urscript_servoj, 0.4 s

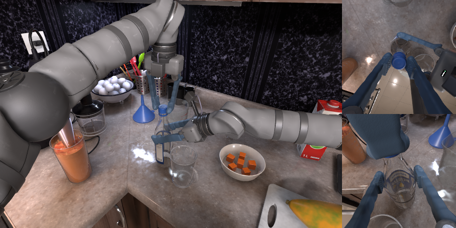R joints 87 56 -93 115 -124 33 -163, 610 -102 135, 58 63 -51, 74 -67 0, 62. L joints 105 -14 -80 38 -138 132 148, 608 -105 243, 6 3 -100, -58 -81 -6, 30. Camera 107 -19 538, 82 -18 -54, -22 -98 0
servoj([1.5115, 0.9833, -1.6238, 2.0123, -2.1659, 0.5756, -2.8534]) # right
rq_move(127) # right
servoj([1.8343, -0.2364, -1.3996, 0.6566, -2.4022, 2.3009, 2.5819]) # left
rq_move(194) # left

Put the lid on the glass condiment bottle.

servoj([1.5121, 0.9828, -1.6240, 2.0120, -2.1647, 0.5763, -2.8544]) # right
rq_move(146) # right
servoj([1.8294, -0.2297, -1.3975, 0.6743, -2.4051, 2.2957, 2.5948]) # left
rq_move(161) # left
